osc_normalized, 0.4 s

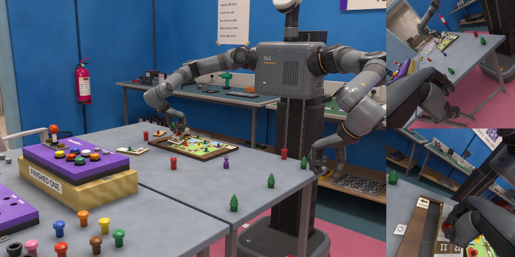R 367 -412 63, -12 -1 -99, -89 44 10, 6, tips 17 37 121, 25 59 123, 6 59 122, -13 40 64. L 593 397 120, 0 -1 -100, 17 99 -1, 34, tips 17 -21 123, 26 -72 125, 6 -72 125, -13 -40 66. Base. Camera 1618 741 511, -74 -62 -25, -64 77 0

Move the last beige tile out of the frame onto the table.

[-0.101, -0.538, 0.058, 0.026, -0.063, -0.143, 0.72, -0.006, -0.032, 0.017, 0.001, 0.018, 0.009, 0.000, 0.024, 0.010, 0.000, 0.000, 0.012, 0.000, 0.000, 0.000, 0.000, 0.000, 0.000, 0.27, 0.000, 0.000, 0.000, 0.000, 0.000, 0.000, 0.000, 0.000, 0.000, 0.000, 0.000, 0.000, 0.000, 0.000, 0.000]
